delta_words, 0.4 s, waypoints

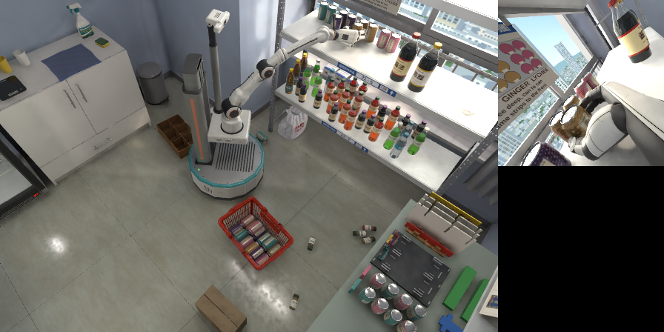R 722 1173 1974, 55 27 79, 82 0 -57, 58, tips 21 27 176, 34 106 178, 8 107 177, -15 61 80, -31 60 72. Base. Camera 2333, 0 81 59, 100 -1 0

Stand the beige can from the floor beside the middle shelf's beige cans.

R right 5 down 11 away 6 ccw 1 close 15t503531493i499485497m500483495r500500500l501500500
